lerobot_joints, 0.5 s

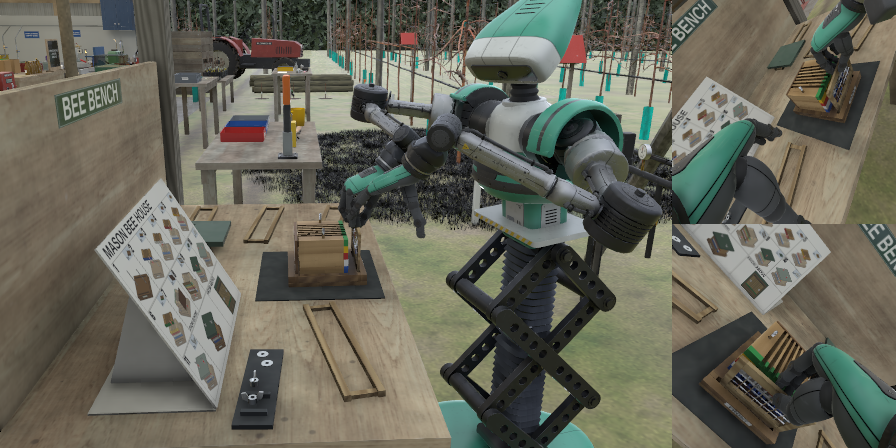R joints 106 26 -100 118 53 -91 97, 458 -8 122, 9 -10 -99, 99 -6 10, 0, tips 15 39 124, 21 54 126, 4 53 125, -12 50 121, -28 50 110. L joints 56 66 -31 110 92 -78 -15, 481 247 191, 1 -1 -100, -64 77 -1, 96, tips 15 18 120, 21 -110 122, 5 -112 122, -13 -113 118, -29 -110 98. Torso joints 262. Base. Camera 912 1262 547, -29 -91 -30, -95 30 0
{"right_j1.pos": 105.5, "right_j2.pos": 25.7, "right_j3.pos": -100.4, "right_j4.pos": 118.2, "right_j5.pos": 52.7, "right_j6.pos": -90.6, "right_j7.pos": 97.0, "right_grip.pos": 0, "right_thumb_x.pos": 15.4, "right_thumb_y.pos": 38.9, "right_thumb_z.pos": 123.6, "right_index_x.pos": 20.9, "right_index_y.pos": 54.3, "right_index_z.pos": 125.9, "right_middle_x.pos": 4.0, "right_middle_y.pos": 52.7, "right_middle_z.pos": 124.5, "right_ring_x.pos": -12.4, "right_ring_y.pos": 50.5, "right_ring_z.pos": 121.2, "right_little_x.pos": -27.9, "right_little_y.pos": 49.9, "right_little_z.pos": 109.6, "left_j1.pos": 55.9, "left_j2.pos": 65.8, "left_j3.pos": -31.2, "left_j4.pos": 109.5, "left_j5.pos": 91.8, "left_j6.pos": -78.3, "left_j7.pos": -15.2, "left_grip.pos": 100, "left_thumb_x.pos": 14.9, "left_thumb_y.pos": 18.1, "left_thumb_z.pos": 119.6, "left_index_x.pos": 20.8, "left_index_y.pos": -110.3, "left_index_z.pos": 122.3, "left_middle_x.pos": 4.5, "left_middle_y.pos": -112.1, "left_middle_z.pos": 121.9, "left_ring_x.pos": -12.7, "left_ring_y.pos": -113.0, "left_ring_z.pos": 118.1, "left_little_x.pos": -28.5, "left_little_y.pos": -110.1, "left_little_z.pos": 98.3, "t1.pos": 262.4, "forward.pos": 0.0, "left.pos": 0.0, "turn_left.pos": 0.0}

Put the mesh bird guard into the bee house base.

{"right_j1.pos": 104.1, "right_j2.pos": 25.9, "right_j3.pos": -98.9, "right_j4.pos": 116.1, "right_j5.pos": 54.8, "right_j6.pos": -88.3, "right_j7.pos": 95.7, "right_grip.pos": 0, "right_thumb_x.pos": 16.5, "right_thumb_y.pos": 70.3, "right_thumb_z.pos": 107.2, "right_index_x.pos": 19.5, "right_index_y.pos": 31.2, "right_index_z.pos": 114.1, "right_middle_x.pos": 4.9, "right_middle_y.pos": 45.3, "right_middle_z.pos": 120.4, "right_ring_x.pos": -11.6, "right_ring_y.pos": 45.8, "right_ring_z.pos": 118.9, "right_little_x.pos": -27.8, "right_little_y.pos": 50.4, "right_little_z.pos": 109.6, "left_j1.pos": 55.9, "left_j2.pos": 65.8, "left_j3.pos": -31.2, "left_j4.pos": 109.6, "left_j5.pos": 91.8, "left_j6.pos": -78.3, "left_j7.pos": -15.1, "left_grip.pos": 100, "left_thumb_x.pos": 15.3, "left_thumb_y.pos": 17.7, "left_thumb_z.pos": 119.4, "left_index_x.pos": 21.4, "left_index_y.pos": -113.7, "left_index_z.pos": 120.2, "left_middle_x.pos": 4.5, "left_middle_y.pos": -112.1, "left_middle_z.pos": 121.9, "left_ring_x.pos": -12.6, "left_ring_y.pos": -112.6, "left_ring_z.pos": 118.8, "left_little_x.pos": -28.6, "left_little_y.pos": -110.4, "left_little_z.pos": 98.5, "t1.pos": 262.4, "forward.pos": 0.0, "left.pos": -0.1, "turn_left.pos": 0.0}
